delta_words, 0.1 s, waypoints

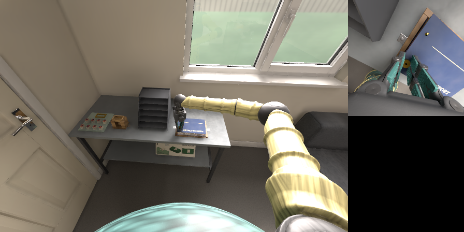R 39 744 688, 0 100 0, 98 0 21, 17. Base. Head -11 43. Camera 809, 0 68 73, 100 0 0

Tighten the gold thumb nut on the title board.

R down 1 cw 36 close 17 B501500500 E503497
